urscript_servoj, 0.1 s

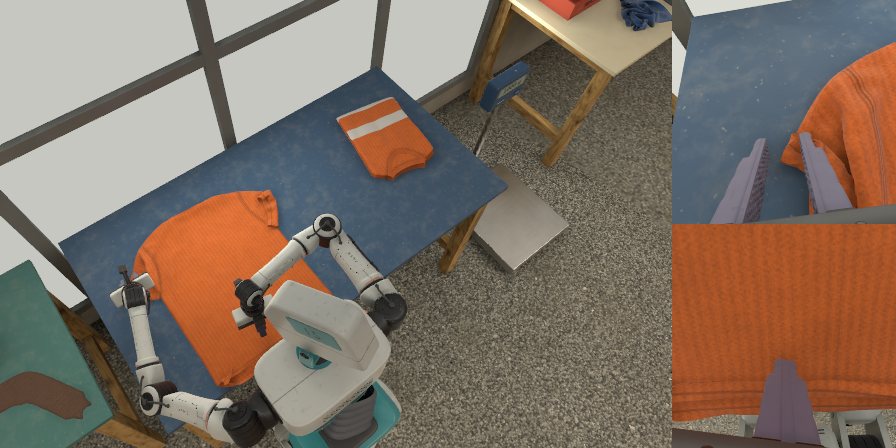R joints 91 7 -90 105 -81 87 110, 299 48 43, -14 3 -99, -20 -98 0, 0. L joints 56 32 -42 70 -141 64 21, 735 301 22, 67 -2 -74, -3 -100 0, 33. Torso joints 271. Base. Camera -229 217 1684, 37 -32 -87, -62 -79 3
servoj([1.5854, 0.1223, -1.5710, 1.8394, -1.4196, 1.5210, 1.9197]) # right
rq_move(255) # right
servoj([0.9758, 0.5661, -0.7309, 1.2217, -2.4651, 1.1089, 0.3697]) # left
rq_move(188) # left
set_torso([0.271])
set_base([0.000, 0.000, 0.0000])

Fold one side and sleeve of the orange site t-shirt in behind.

servoj([1.5848, 0.1218, -1.5712, 1.8371, -1.4193, 1.5212, 1.9178]) # right
servoj([0.9712, 0.5634, -0.7329, 1.2103, -2.4661, 1.0980, 0.3662]) # left
